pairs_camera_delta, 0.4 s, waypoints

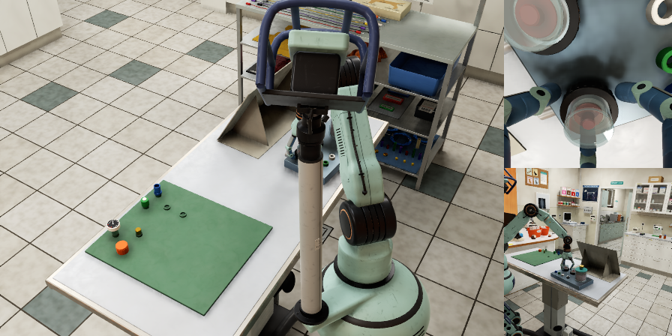R 180 -56 1878, 1 77 64, -1 64 -77, 60, tips 0 -38 146, 33 19 147, -33 19 146. Base. Camera 1225, 0 -76 -64

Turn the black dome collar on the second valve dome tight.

position x=+0 y=+0 z=+0 rotation rx=+0.0 ry=+0.2 rz=+0.2 grip=-9 thumb thumb_x=+0 thumb_y=+4 thumb_z=+0 index index_x=-4 index_y=-3 index_z=+0 middle middle_x=+4 middle_y=-2 middle_z=+0 | base forward=+0 left=+0 turn_left=+0.0
